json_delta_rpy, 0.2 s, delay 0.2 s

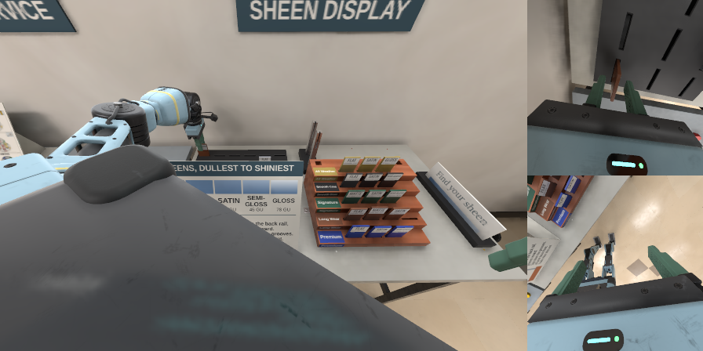R 318 -235 344, 0 0 -100, 1 -100 0, 110. L 474 651 81, -1 1 -100, -83 -56 0, 34. Base. Head 33 47. Camera 83 44 588, 57 38 -73, 55 -83 0

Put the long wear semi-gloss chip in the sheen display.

{"left": {"grip": 0.00}}
